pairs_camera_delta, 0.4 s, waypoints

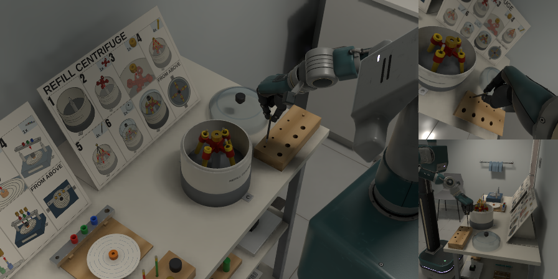R 150 -60 1441, -1 68 73, -81 -44 40, 0, tips 15 34 125, 17 51 125, 6 44 71, -9 40 63, -22 40 57. Base. Camera 1169, 1 -68 -74

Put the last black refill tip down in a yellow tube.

position x=-20 y=-51 z=-74 rotation rx=-1.3 ry=-0.7 rz=+0.7 thumb thumb_x=+1 thumb_y=+6 thumb_z=-2 index index_x=+0 index_y=-1 index_z=-1 middle middle_x=+0 middle_y=+0 middle_z=+0 ring ring_x=+0 ring_y=+0 ring_z=+0 little little_x=+0 little_y=+0 little_z=+0 | base forward=+0 left=+0 turn_left=+0.0
